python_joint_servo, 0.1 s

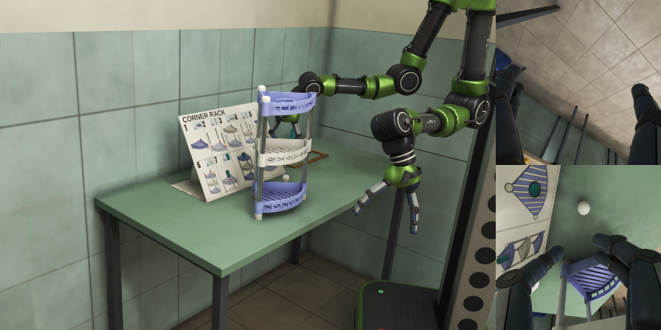R joints -23 14 78 -15 -54 -144, 584 -11 152, 1 13 -99, -100 9 1, 34, tips 0 -26 146, 12 25 147, -12 25 146. L joints 50 -15 110 -27 -105 -44, 244 489 147, 22 24 -94, -97 -8 -25, 126, tips 0 75 145, 12 -74 147, -12 -74 147. Torso joints 734. Base. Camera 360 1624 660, 20 -92 -34, -97 -23 5
right.servo_j([-0.407, 0.240, 1.364, -0.268, -0.946, -2.513])
right.gripper.move(0.034)
right.move_thumb(0.000, -0.026, 0.146)
right.move_index(0.012, 0.025, 0.147)
right.move_middle(-0.012, 0.025, 0.146)
left.servo_j([0.879, -0.261, 1.918, -0.465, -1.834, -0.772])
left.gripper.move(0.126)
left.move_thumb(0.000, 0.075, 0.145)
left.move_index(0.012, -0.074, 0.147)
left.move_middle(-0.012, -0.074, 0.147)
torso.move(0.734)
base.move(0.000, 0.000, 0.000)

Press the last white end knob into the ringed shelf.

right.servo_j([-0.391, 0.212, 1.233, -0.291, -0.780, -2.447])
right.move_index(0.012, 0.025, 0.146)
right.move_middle(-0.012, 0.026, 0.146)
left.servo_j([0.878, -0.260, 1.917, -0.466, -1.834, -0.771])
